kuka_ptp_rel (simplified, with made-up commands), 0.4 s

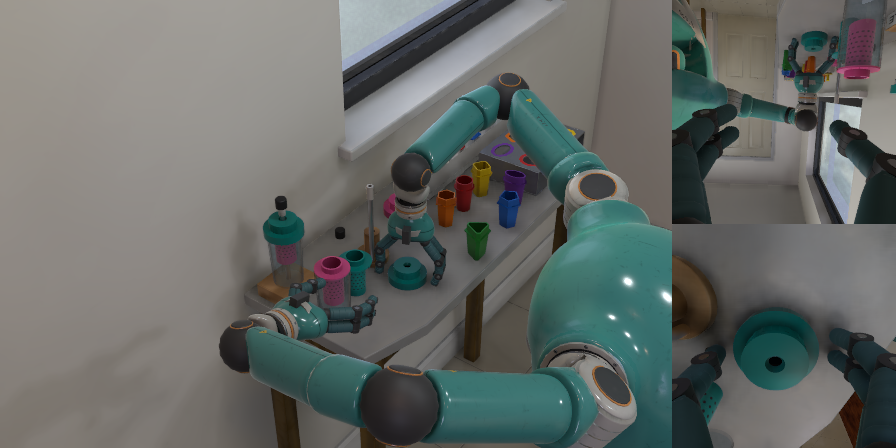R joints 120 82 -81 126 100 -83 -112, 431 -207 821, 0 0 -100, -100 -4 0, 97, tips 0 -65 145, 12 50 147, -12 50 147. L joints -27 141 50 89 19 76 -16, 461 106 1009, -32 -91 -27, 94 -34 0, 86, tips 0 52 146, 12 -51 147, -12 -51 147. Torso joints 319. Base. Camera 73 1164 1972, 28 -76 -59, -95 -32 -5

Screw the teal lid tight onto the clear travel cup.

R: PTP_REL {A1 1.51, A2 -0.31, A3 -1.48, A4 -1.04, A5 0.45, A6 0.33, A7 -0.71}
R: GRIP(104.5)
R: SET_thumb({thumb_x 0.0, thumb_y -0.2, thumb_z 0.1})
R: SET_index({index_x 0.0, index_y 8.5, index_z 0.1})
R: SET_middle({middle_x 0.0, middle_y 7.4, middle_z 0.1})
L: PTP_REL {A1 0.15, A2 -0.05, A3 0.01, A4 -0.02, A5 -0.02, A6 0.04, A7 0.12}
L: GRIP(86.7)
SET_torso({t1 -0.9})
